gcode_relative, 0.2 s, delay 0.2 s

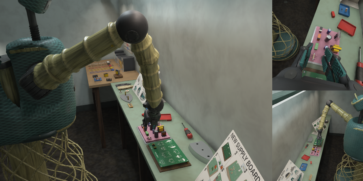R 597 -95 105, -4 59 -81, 100 5 -1, 40. Camera 344 -1323 778, 14 93 -34, 98 -18 -7

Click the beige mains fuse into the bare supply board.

G91 G1 X-1.4 Y3.5 Z-4.9 A0.1 B-0.7 C0.0 S16.1
